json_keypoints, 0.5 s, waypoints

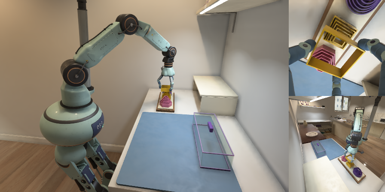R 445 387 131, -1 0 -100, 100 0 -1, 83, tips 0 -49 146, 43 25 147, -44 24 146. Base. Camera 476 -740 525, -16 91 -38, 99 17 -2
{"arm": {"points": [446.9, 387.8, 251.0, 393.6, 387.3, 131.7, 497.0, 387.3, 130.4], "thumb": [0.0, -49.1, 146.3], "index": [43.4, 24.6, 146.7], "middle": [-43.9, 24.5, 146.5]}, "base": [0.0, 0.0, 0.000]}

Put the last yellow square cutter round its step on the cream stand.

{"arm": {"points": [445.5, 407.4, 205.4, 400.8, 407.2, 85.6, 489.3, 407.3, 85.3], "thumb": [0.0, -43.1, 145.6], "index": [31.7, 20.1, 145.7], "middle": [-31.9, 20.5, 145.5]}, "base": [-0.2, -0.1, 0.000]}
